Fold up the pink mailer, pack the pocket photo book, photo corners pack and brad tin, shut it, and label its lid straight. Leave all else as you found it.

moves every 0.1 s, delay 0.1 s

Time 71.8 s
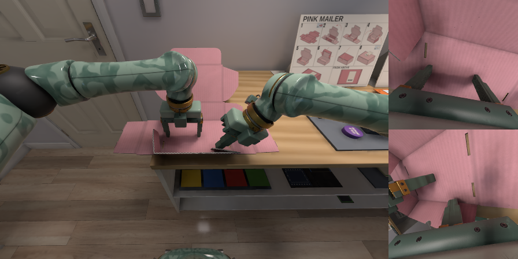C549 R520583305450587500587550500000e615541281 L492588319500600500600500500095e422533300 E500549

R525485515500501498500
R529488508500500496500
R534492499500500495500
R536497496
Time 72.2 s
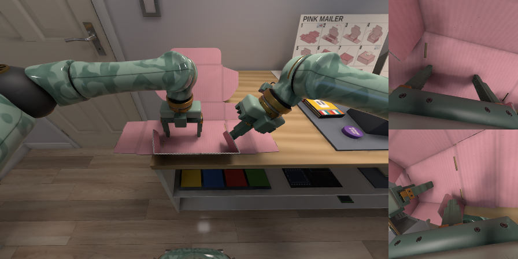C549 R533578309454589500589546500000e621538275 L492588319500600500600500500095e421533300 E500549

R534499513502502505500
R532500535504503513500
R532501545506503517500
R531501547506504517500
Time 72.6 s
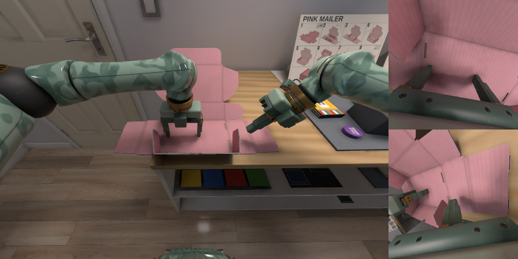C549 R547578320441580506581559500000e628542264 L492588319500600500600500500095e421533300 E500549

R521500548505504514500
R508500548503502509500
R501501548502501507500
R500502547501502506500
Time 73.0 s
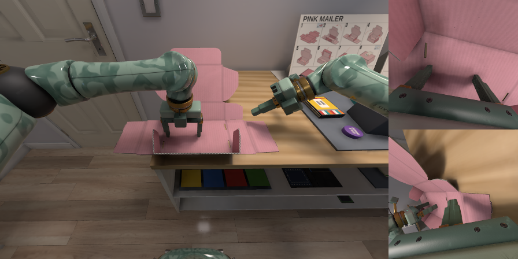C549 R553578340429569511570572501000e624546270 L492588319500600500600500500095e422533300 E500549

R499506544501502506500
R494511537501501505500
R480516519501501503500
R470518500
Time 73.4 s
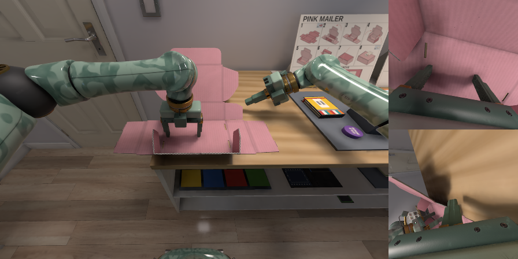C549 R549582354424563513564577500000e615551280 L492588319500600500600500500095e421532300 E500549

R477509484501501499500
R491498476500501498500
R499493473500500498500
R498493471500499497500e516489483
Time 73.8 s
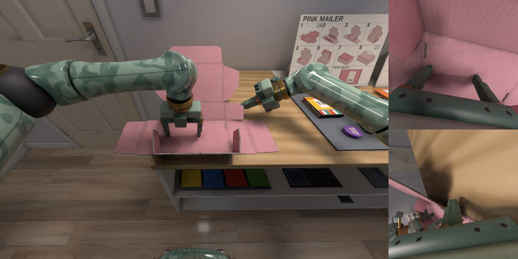C549 R544583346425565514566575500000e619551275 L491588319500600500600500500095e421533300 E500549

R496491471500499496500
R493490471500500496500
R487491475500500494500
R481492479499499492500
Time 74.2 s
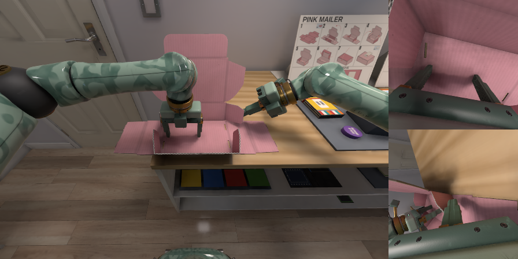C549 R541580334430570515571570500000e624547270 L491589320500600500600500500095e421533300 E500549

R476492487499499491500
R474494495499500491500
R472499501500500492500
R472505506500500493500
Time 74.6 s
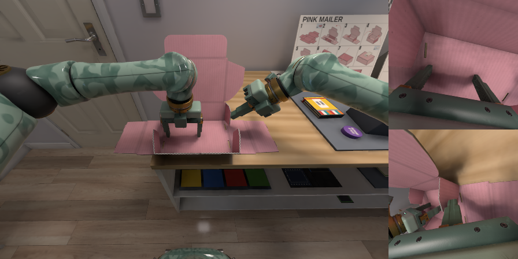C549 R530578331440579514580560500000e618543278 L492589320500600501600500500095e422533300 E500549

R474510509500500493500
R478513510500500493500
R484512511500500495500
R489511511500500496500
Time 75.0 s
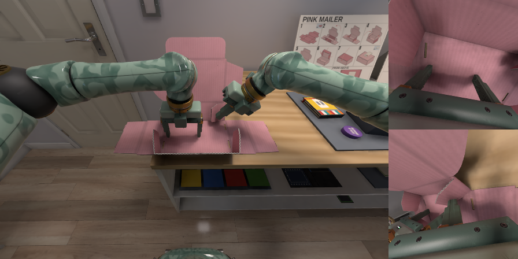C549 R521582335448584514585552500000e608542287 L492589320500600500600500500095e422533300 E500549

R494508507
R498503503500500499500
hold
hold
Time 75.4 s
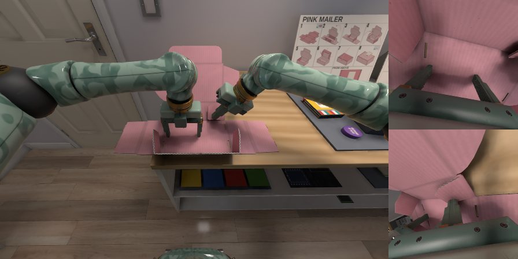C549 R519584337451586514587550500000e606542289 L492589320500600501600500500095e421533300 E500549

hold
hold
R500501501
hold
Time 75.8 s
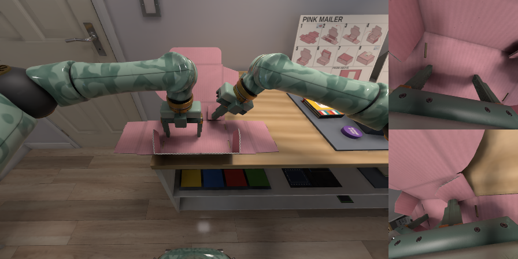C549 R519584337451586514587550500000e606542289 L492589320500600501600500500095e421533300 E500549

R500501501
hold
hold
hold
R499502501
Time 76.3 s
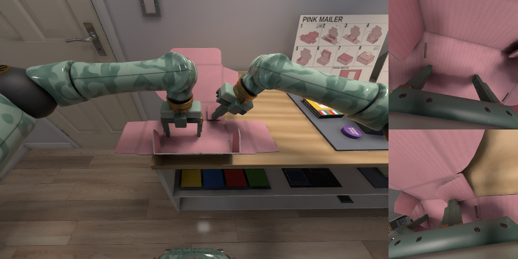C549 R519584337450586514587550500000e606542289 L492589320500600500600500500095e422533300 E500549

R500501501
R507493495500500503500
R516484488500500506500
R524483487500500507500
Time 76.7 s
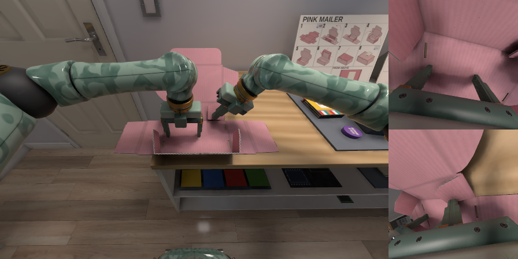C549 R521583336448584514585553500000e610542286 L492589320500600500600500500095e422533300 E500549

R529487492500500507500
R535493498500499506500
R538495501500499504500
R538481502499500502500
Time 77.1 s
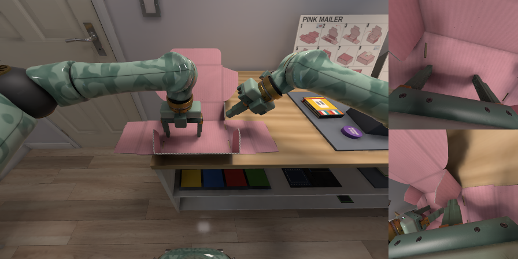C549 R534578333440579514580560501000e621543275 L491589320500600500600500500095e421533300 E500549

R535467501499500501500
R522474500
hold
R500499501
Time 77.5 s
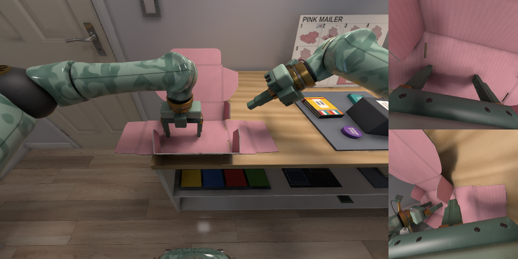C549 R546568333439578514579562500000e624540271 L491589320500600501600500500095e421533300 E500549

hold
R499499500501499499540
R498494497506490492540
R497489494511480484540
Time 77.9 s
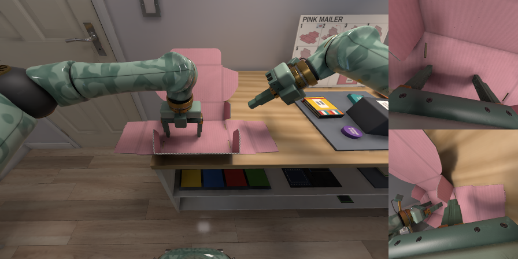C549 R546568333440579514580560503028e624538272 L491589320500600500600500500095e421533300 E500549

R497486494513476480540
R497486495513475480540
R496487495513474481529
R495489495512473481500
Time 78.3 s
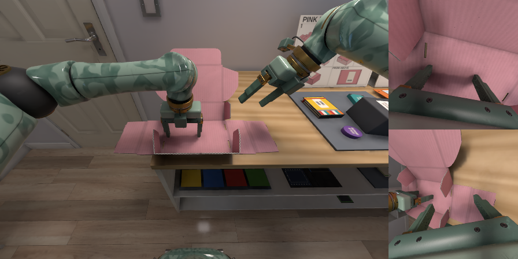C549 R545562330459591512584532543107e618532279 L492589320500600501600500500095e422533300 E500549

R492491497509472482500
R490493499506471484500
R488497500503469486500
R486501501500469487500
